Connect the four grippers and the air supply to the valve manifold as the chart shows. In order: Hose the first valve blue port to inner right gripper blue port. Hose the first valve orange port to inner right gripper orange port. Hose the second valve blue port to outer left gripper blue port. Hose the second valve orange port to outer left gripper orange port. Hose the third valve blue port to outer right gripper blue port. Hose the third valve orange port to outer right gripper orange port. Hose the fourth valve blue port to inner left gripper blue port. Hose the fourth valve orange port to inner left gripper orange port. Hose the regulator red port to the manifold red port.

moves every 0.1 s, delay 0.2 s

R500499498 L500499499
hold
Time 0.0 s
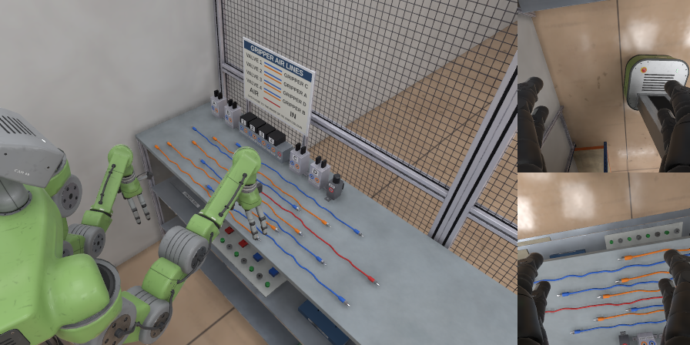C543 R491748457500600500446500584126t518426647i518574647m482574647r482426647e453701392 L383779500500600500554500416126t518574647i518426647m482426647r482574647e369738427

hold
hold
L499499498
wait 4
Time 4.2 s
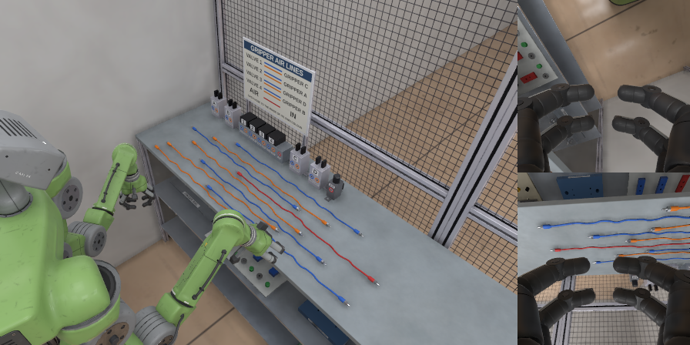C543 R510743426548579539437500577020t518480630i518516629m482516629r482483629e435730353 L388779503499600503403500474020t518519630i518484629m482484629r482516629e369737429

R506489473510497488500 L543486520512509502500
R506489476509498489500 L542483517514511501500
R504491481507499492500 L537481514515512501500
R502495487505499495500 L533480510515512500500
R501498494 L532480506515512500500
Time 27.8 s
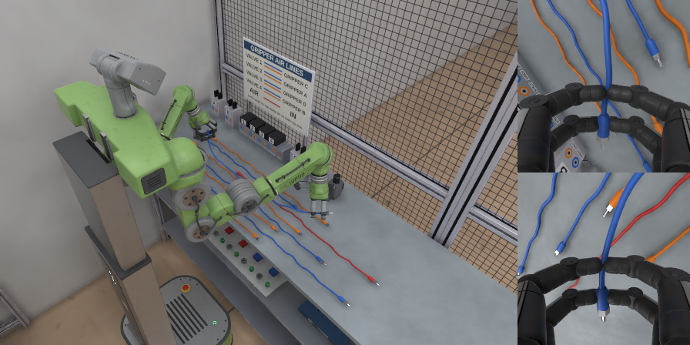C543 R557779487505596472516527595000t519492629i518507630m482510628r482487629e487736470 L445779608535593504407536489000t518509630i518495629m482489628r482512629e392753543

B500510499
B500510500
B500510500
B499510500
B499509500
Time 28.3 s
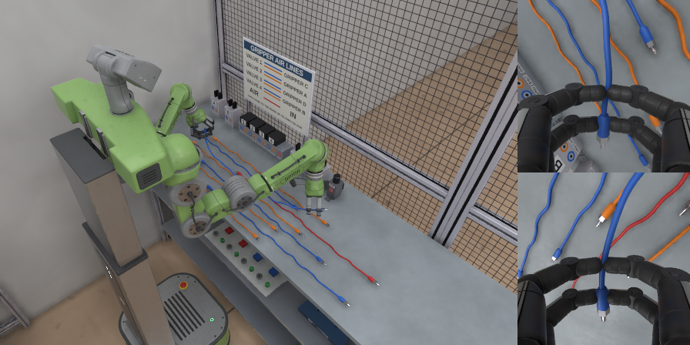C543 R553779492505596472516527595000t519492629i518507630m482510628r482487629e483736474 L441779612535593504407536489000t518509630i518495629m482489628r482512629e388753547

B500507500
B500506500
B500505500
B500503500
Li500529475 B500502500
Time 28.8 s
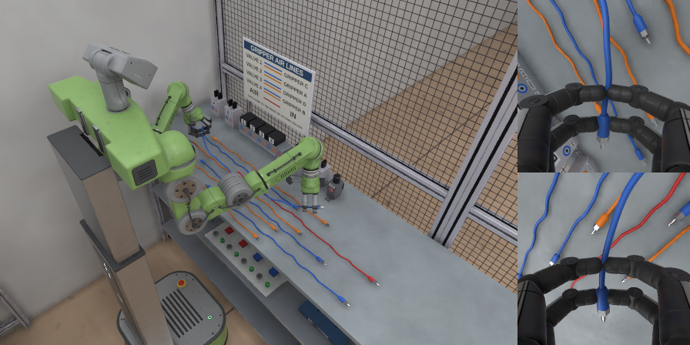C543 R550779495505596472516527595000t519492629i518507630m482510628r482487629e480736477 L438779615535593504407536489000t518509630i518495629m482489628r482512629e385753550

B500505500
B500512500
B500518500
B500515500
hold
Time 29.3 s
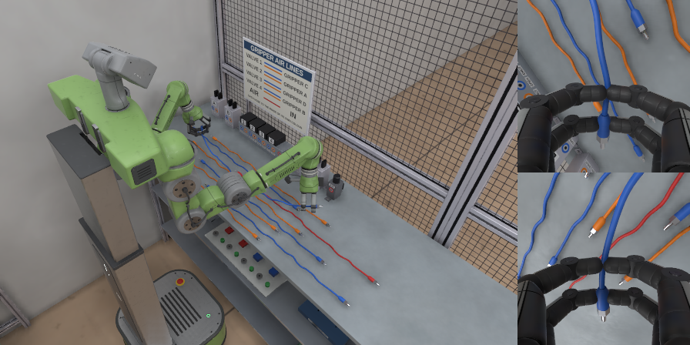C543 R549779496505596472516527595000t519492629i518507630m482510628r482487629e478736479 L437779617535594504407535489000t519508630i518495629m482489628r482512629e383753552

hold
hold
hold
hold
Li500529475
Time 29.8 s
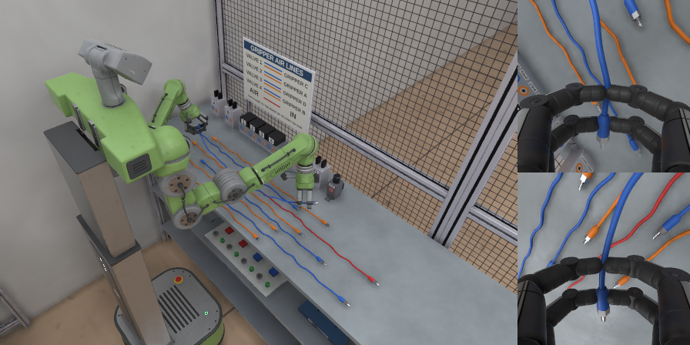C543 R546779499505596472516527595000t519492629i518507630m482510628r482487629e476736482 L434779620535593504407536489000t519508630i518495629m482489628r482512629e381753555

hold
hold
hold
hold
hold
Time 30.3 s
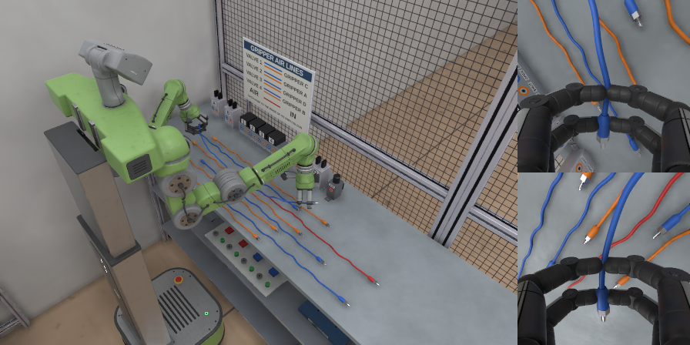C543 R546779500505596472516527595000t519492629i518507630m482510628r482487629e476736482 L434779621536593504407536489000t519508630i518495629m482489628r482512629e381753555

hold
hold
hold
hold
hold
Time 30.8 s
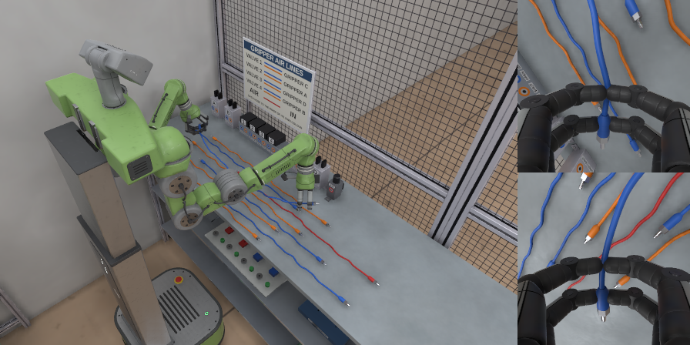C543 R546779499505596472516527595000t519492629i518507630m482510628r482487629e476736482 L434779620535593504407536489000t519508630i518495629m482489628r482512629e381753555

hold
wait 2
R498500511501497500500 L507500504500504502500
R496500523503494501500 L516500509499508504500
R495500534504492502500 L524500514499511505500
R495500541504490502500 L528501516499513506500
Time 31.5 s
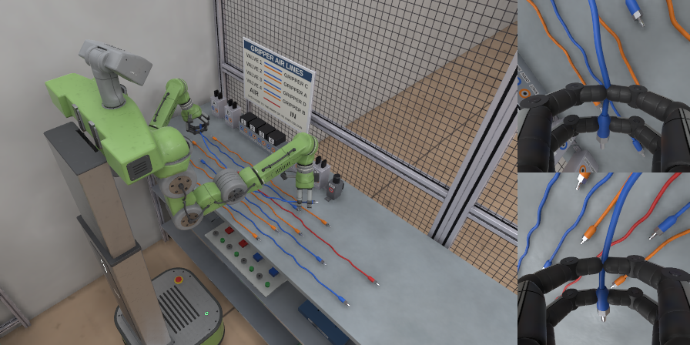C543 R546779502506596473513526596000t519492629i518507630m482510628r482487629e476736483 L436779621534594502406534493000t518508630i518495629m482489628r482512629e382753557

R494501546505488502500 L530501516500514506500
R492501547506488502500 L528501514501515507500
R488501546506487503500 L524501510502516507500
R484502545506487504500 L522501506502516507500
R480503543506487504500 L519502503502515507500
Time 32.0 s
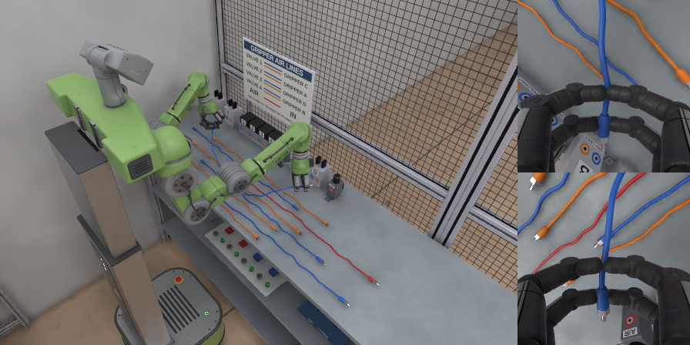C543 R543780526506598482493518598000t519492629i518507630m482510628r482487629e478736491 L451781629521598494404521517000t519508630i518496629m482489628r482512629e395745572

R477504542506486504500 L516503501502515507500r500469477
R474505541506486504500e496499516 L514504500503516506500
R474506540506486505500e496499516 L513505500503516506500e511499503
R476508538505485505500 L512508500503516506500
R481511535504484505500 L512511502503516505500r500469476
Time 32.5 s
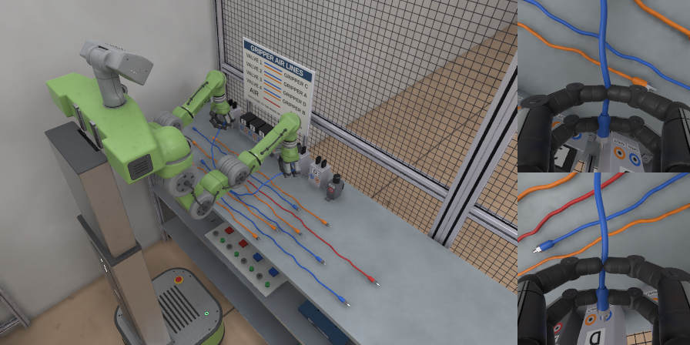C543 R532783550501600492467508594000t519492629i518507630m482510628r482487629e477736501 L460783631506600493411508545000t519508630i518496628m482489628r482512629e407741578

R490516528504485503500 L512515504502516503500
R499520519503486502500 L511518504502515502500
R504520511501488501500 L509518505502512501500
R506517506501490500500 L507517505501510499500
R505513503501493499500 L505513503501507499500
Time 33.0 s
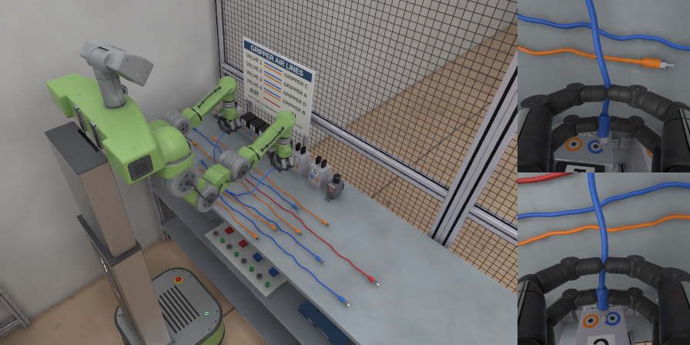C543 R526791566496600497442500581000t519492629i518507630m482510628r482487629e478737509 L467791633496600496427500569000t519508630i518496628m482489628r482512629e415742581

R504508501501495499500 L502507502501504499500
R501503499 L500502500500502499500
R500500498 L499500499
hold
L499499499501500500500
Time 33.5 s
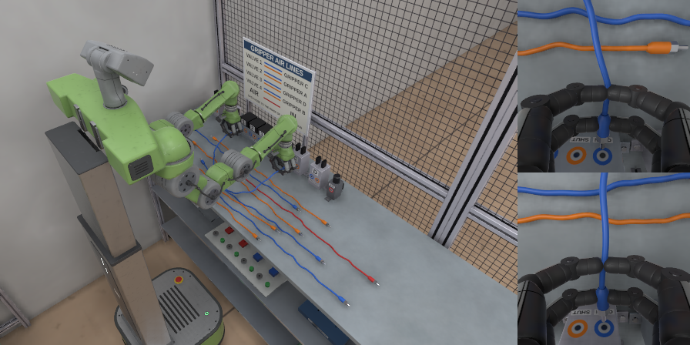C543 R528797568496600497434500575000t519493629i518507630m482510628r482487629e479738511 L469796635497600497434501575000t519508630i518496628m482489628r482512629e417744582

Lt500479482
hold
hold
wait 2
R500499501500502500500 L502498500498499502500
R501498503500503500500 L504496501496497504500
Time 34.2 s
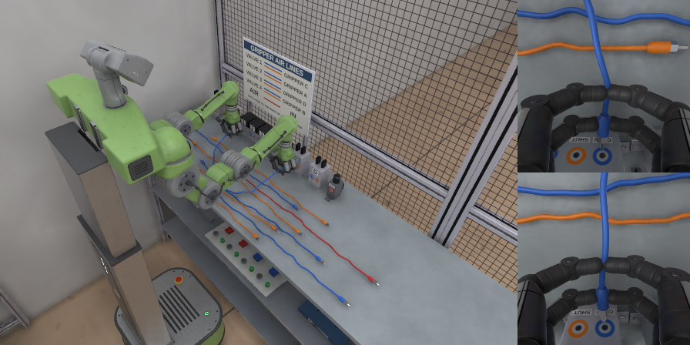C543 R528797568497600497434500575000t519493629i518507630m482510628r482487629e479738511 L469796635497600497434500575000t519508630i518496628m482489628r482512629e417745582

R502499503 L504496502
R502499502 L503498501
R502499502 L503499501
R503498502 L503498502
R504499503 L504498503
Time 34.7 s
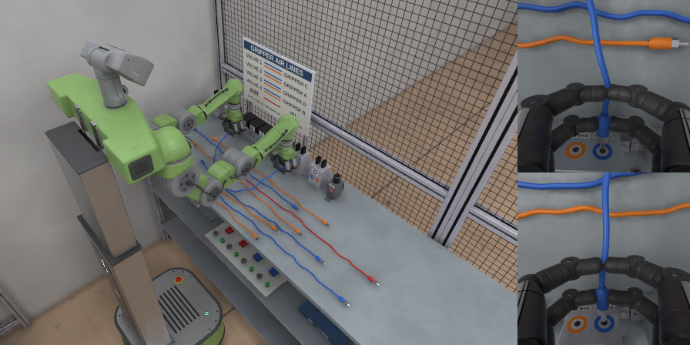C543 R530797570497600497436500577000t519493629i518507630m482510628r482487629e481737513 L471796637493600493432500574000t519508630i518496628m482489628r482512629e420740585

R505499503 L505499504
hold
hold
hold
R501499500
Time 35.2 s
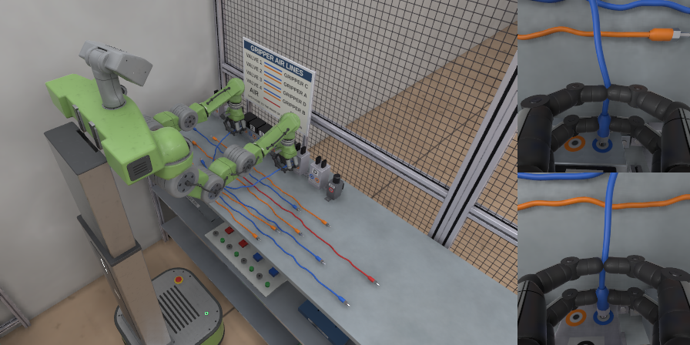C543 R531796572497600497436500577000t519493629i518507630m482510628r482487629e483735515 L472796638493600493432500574000t519508630i518496628m482489628r482512629e422737587

L501498500500500500500
hold
hold
R504499502 L505498503503500498500
R507498505501500499500 L509498506504500496500
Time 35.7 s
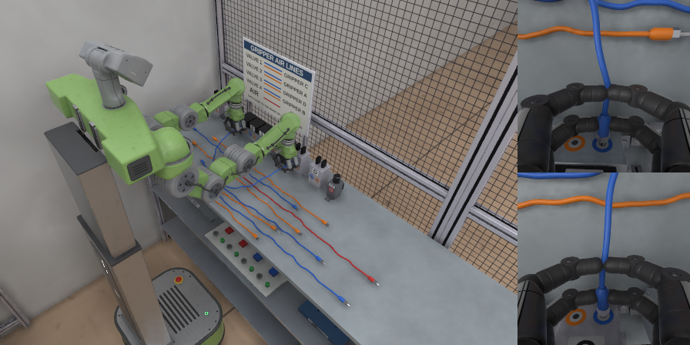C543 R531796572497600497436500577000t519493629i518507630m482510628r482487629e483735515 L472796638493600493432500574000t519508630i518496628m482489628r482512629e422737588

R509497507 L509498507503500496500
R511498508 L511496508
R511498508 L511497508m500530477
Lr500469475
R504498503 L506497504
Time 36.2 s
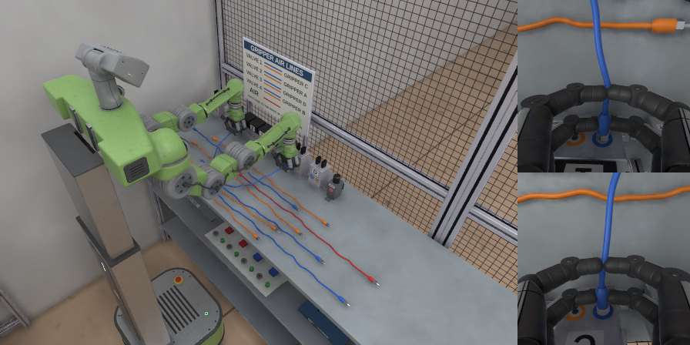C543 R533796573497600498436500577000t519493629i518507630m482509628r482487629e485733517 L474796640496600497433500574000t519508630i518496628m482489629r482512630e423738588

R501498499 L500497499
R499499498 L499497497
R498499497 L498498497
hold
hold
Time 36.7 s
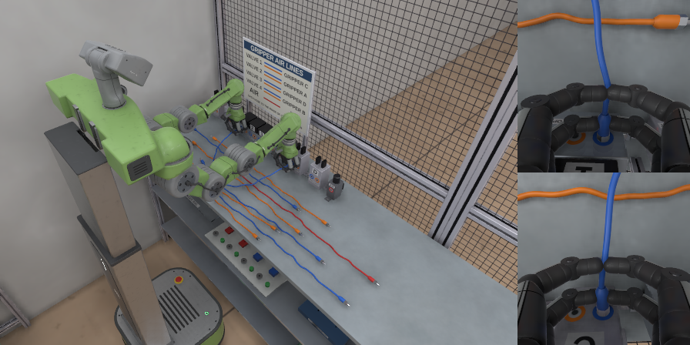C543 R533797573497600498436500577000t519493629i518507630m482509628r482487629e483734516 L474796640497600497432500574000t519508630i518496628m482490629r482512630e422739587

R500498499t500519486m500473480r500530477 Li500528476m500529477
Rt500512491i500477483m500480487r500523485 L500497499t500485488i500520485m500522485r500476483
R501498499t500499498i500495495m500496498r500508496 Lt500499496i500501497m500506496r500492495
R500497499500501500500t499490502i500510501m500508503r500496501 L500496499t500509500i500487502m500493501r500505500
R498487497500504500500t499489502i500513501m500510503r500494501 L498487497501496500500t500510500i500484502m500491501r500507500
